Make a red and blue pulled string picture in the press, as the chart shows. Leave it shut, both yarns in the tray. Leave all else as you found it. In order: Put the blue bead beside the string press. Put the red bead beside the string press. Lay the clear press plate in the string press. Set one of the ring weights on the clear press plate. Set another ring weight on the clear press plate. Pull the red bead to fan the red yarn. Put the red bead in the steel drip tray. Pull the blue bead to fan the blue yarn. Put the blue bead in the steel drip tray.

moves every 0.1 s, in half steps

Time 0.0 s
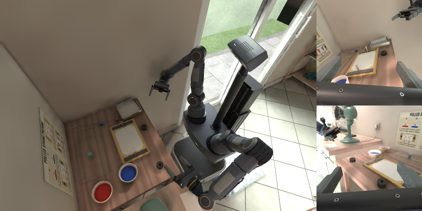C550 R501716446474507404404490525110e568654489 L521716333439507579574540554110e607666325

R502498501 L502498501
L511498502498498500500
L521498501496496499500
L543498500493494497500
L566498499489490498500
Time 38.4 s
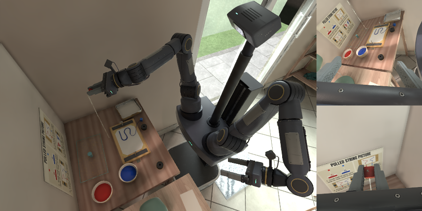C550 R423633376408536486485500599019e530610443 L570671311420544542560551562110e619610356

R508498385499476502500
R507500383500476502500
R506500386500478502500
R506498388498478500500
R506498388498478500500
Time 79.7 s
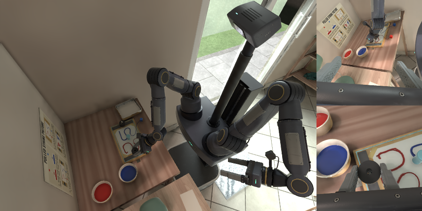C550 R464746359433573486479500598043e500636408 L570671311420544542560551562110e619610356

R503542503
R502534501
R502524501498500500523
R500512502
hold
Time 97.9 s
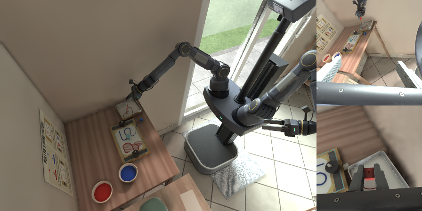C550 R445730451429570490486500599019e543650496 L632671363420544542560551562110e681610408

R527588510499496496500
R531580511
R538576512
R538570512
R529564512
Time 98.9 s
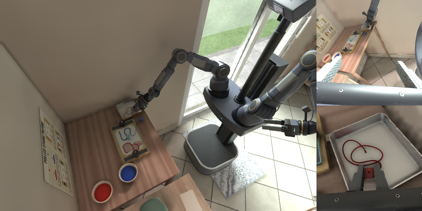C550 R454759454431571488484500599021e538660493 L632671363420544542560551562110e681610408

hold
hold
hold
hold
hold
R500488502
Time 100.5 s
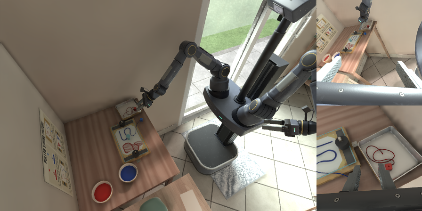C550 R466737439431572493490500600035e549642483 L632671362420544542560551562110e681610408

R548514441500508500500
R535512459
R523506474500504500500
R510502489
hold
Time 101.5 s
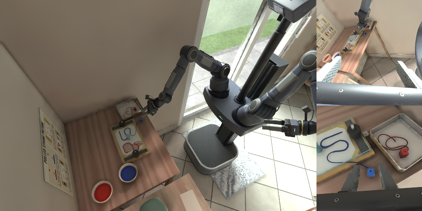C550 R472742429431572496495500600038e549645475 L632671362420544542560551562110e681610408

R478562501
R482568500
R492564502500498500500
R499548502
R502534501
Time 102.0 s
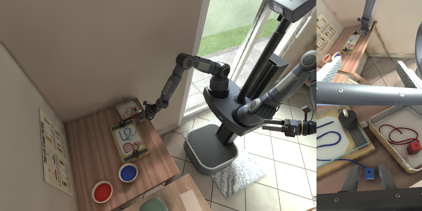C550 R469757429431573496494500600038e544656471 L632671362420544542560551562110e681610408

R500516500
hold
R500498502
hold
R502498501500500500462
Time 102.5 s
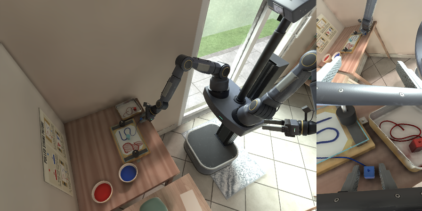C550 R468760429431573496494500600038e543658470 L632671362420544542560551562110e681610408

hold
hold
hold
hold
hold
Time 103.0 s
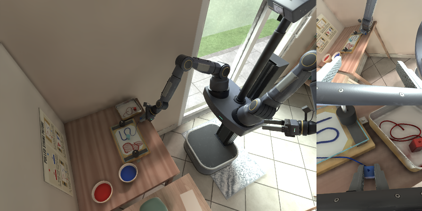C550 R469760429431573496494500600019e543658470 L632671362420544542560551562110e681610408

hold
hold
R507492504
R516486507
R531478509
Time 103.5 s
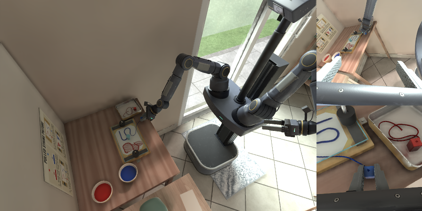C550 R470758430431573496494500600019e544656471 L632671362420544542560551562110e681610408

R546478512
R557478515
R564484518500502498500
R566492519501502496500
R568496519501502496500
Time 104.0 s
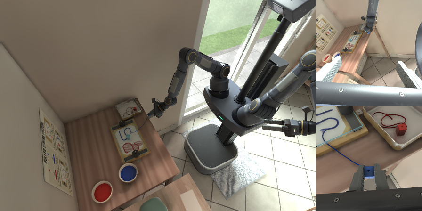C550 R485754434432574497495500600019e548647474 L632671362420544542560551562110e681610408

R568498519501502496500e515474505
R566498519501502496500e515476503
R566500519501502494500e514478505
R566500519499502494500
R568500519499502494500
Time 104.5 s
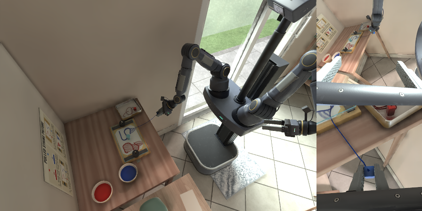C550 R502754438436576497496500600019e551641476 L632671362420544542560551562110e681610408

R566498519501502496500
R566498517501502496500
R566500517501502496500
R566500519501502494500
R566500519
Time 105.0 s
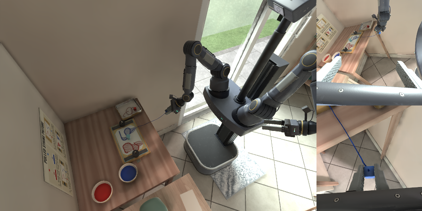C550 R519754443439579499498500600019e554637477 L632671362420544542560551562110e681610408

R566498519499502496500
R566498519499502496500
R566500519501502494500
R566500517501502494500
R566500519501502494500
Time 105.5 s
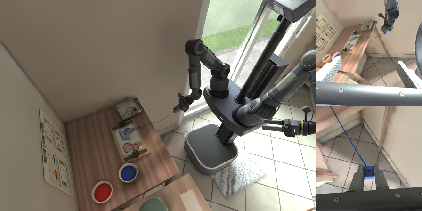C550 R536754447442582500499500600019e556635477 L632671362420544542560551562110e681610408

R564500520501502496500
R559500517499502496500
R549498515499502496500
R535500510
R522500507
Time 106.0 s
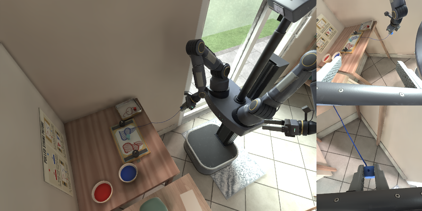C550 R548754451445583500501500600019e557634475 L632671363420544542560551562110e681610408

R511500504501500498500
hold
hold
hold
R502484501499502502500
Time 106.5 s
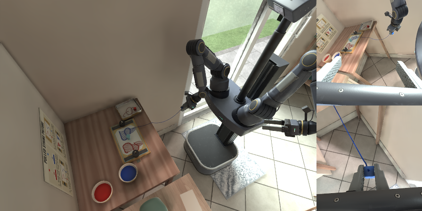C550 R549754451446584501501499600019e557634475 L632671362420544542560551562110e681610408

R502462501499504504500
R502430501499506506500
R502406501502506508500
R502390501500508508500
R500384502500508508500
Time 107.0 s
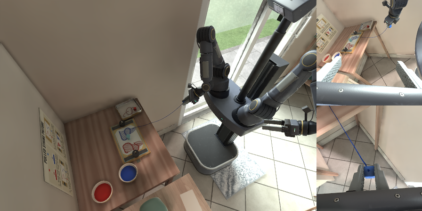C550 R549733451441580504507500600019e572620486 L632671362420544542560551562110e681610408

R500384502500508510500
R500380500502510510500
R502382501502510510500
R500384502502510508500
R500384502500508510500
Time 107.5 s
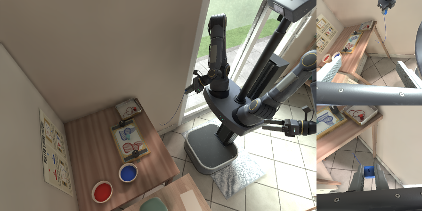C550 R549703451435575509514500599019e592611506 L632671363420544542560551562110e681610408

R500384502502510510500
R500384500502510510500
R500384500502510510500
R498382500502508510500
R492384502502508510500
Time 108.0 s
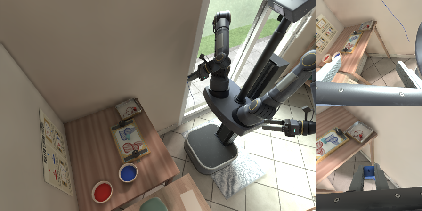C550 R549673451430570515522500598019e601611516 L632671363420544542560551562110e681610408

R484388502502510510500
R474390502503510512500
R464398502503510512500
R453408503502508510500
R439418504502508510500
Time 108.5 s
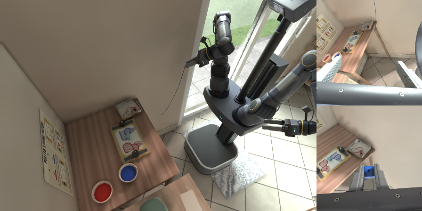C550 R541647451426564522529500596019e601610515 L632671363420544542560551562110e681610408

R431430504502506510500
R419440505
R411450507501500506500
R399462507501496506500
R391472509502492508500
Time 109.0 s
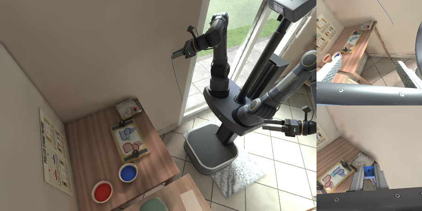C550 R518634453423560524530500595019e595611510 L632671363420544542560551562110e681610408

R387484508501492506500
R387490508501492506500
R384496507501492506500
R383498507501490506500
R386500506501490506500
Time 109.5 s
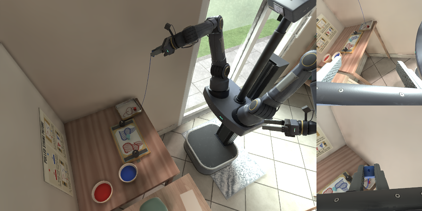C550 R489632454420556519523500597019e586613504 L632671363420544542560551562110e681610408

R384500507499492506500
R387502508499492506500
R391500507499492506500
R399500505501490506500
R406500504501490506500
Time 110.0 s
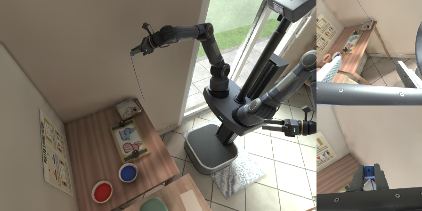C550 R461632456416553514516500599019e571620495 L632671363420544542560551562110e681610408

R418498503499492506500
R429500504499492506500
R441512504499492506500
R449528504499492506500
R462554503499492506500
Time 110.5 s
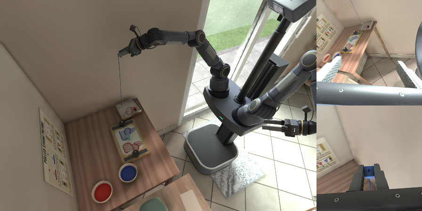C550 R444636457413549508510500600019e560629491 L632671363420544542560551562110e681610408

R472576503501494504500
R482586504500496502500
R492578502500496502500
R499552502
R502526501
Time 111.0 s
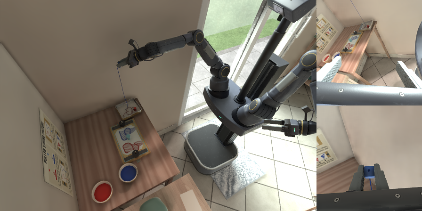C550 R440654457412547506506500600019e558630495 L632671363420544542560551562110e681610408

hold
hold
hold
hold
hold
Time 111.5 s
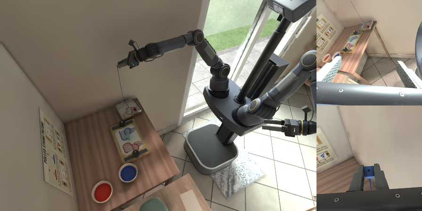C550 R440655457412547506506500600019e558630495 L632671363420544542560551562110e681610408

hold
hold
R502500501
R502510501500502498500
R502524501499506496500
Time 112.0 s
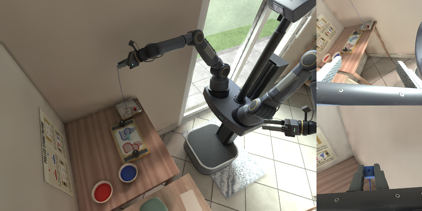C550 R440656457412548506507500600019e558630495 L632671363420544542560551562110e681610408

R502552500499510494500
R500576502498514492500
R500598502498518490500
R500604502497520488500
R502610500499520486500
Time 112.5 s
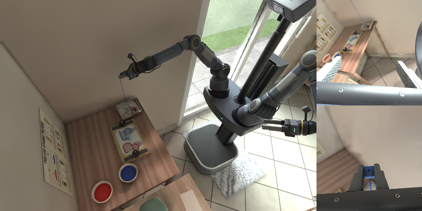C550 R440679457418555517521501598019e554635490 L632671363420544542560551562110e681610408

R500610502497520486500
R500612502497520486500
R500612502495520487500
R502614501495520487500
R502610501495520489500
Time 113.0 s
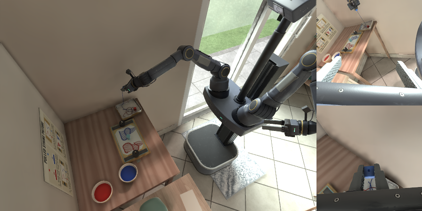C550 R440708457430565529538500592019e545648482 L632671363420544542560551562110e681610408

R502610501495520489500
R502608500495520489500
R507602504494516491500e479562474
R513598511496512493500
R521588520497508497500
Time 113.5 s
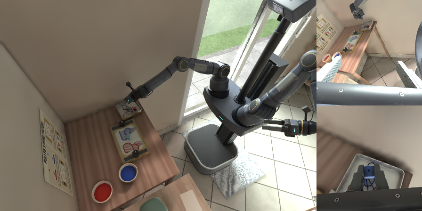C550 R441735458440572536551500586019e539664476 L632671363420544542560551562110e681610408

R524580525498504499500
R527572527
R527568527500500498500
R522562522
R514554515
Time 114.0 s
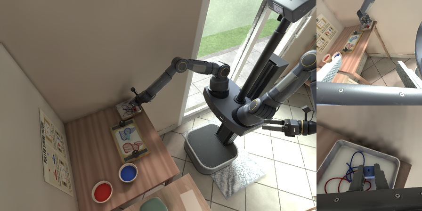C550 R447753464441573536552500585019e538668478 L632671363420544542560551562110e681610408

R508544506
R502528501500500500516
R500514502
hold
R502498501
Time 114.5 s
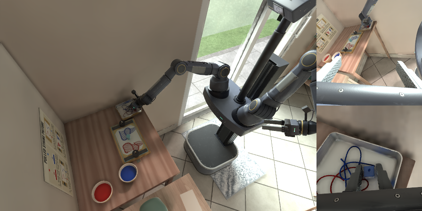C550 R447759465441573536552500585027e537672477 L632671363420544542560551562110e681610408

hold
hold
hold
hold
R500486500
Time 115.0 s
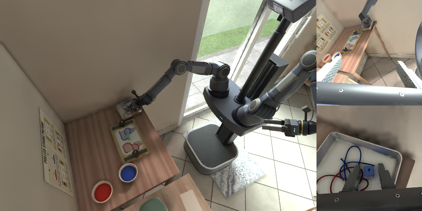C550 R447759465442573536552500585035e537672477 L632671363420544542560551562110e681610408

R500470500
R504442501
R511420502
R527404500
R547406497500500500530
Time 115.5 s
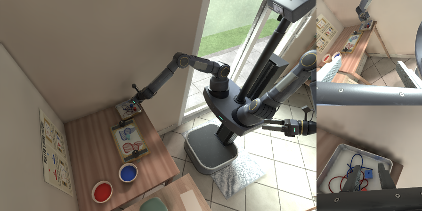C550 R450741464441573536552500585035e540660480 L632671363420544542560551562110e681610408

R567412498
R582422499e550406513
R582432499
R576440499
R556458501
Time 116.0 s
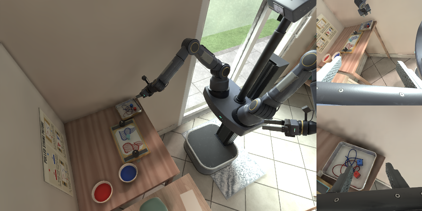C550 R469723464441572536552500585065e552638485 L632671363420544542560551562110e681609408

R535474500
R515490501
R506496501
R502498501
hold
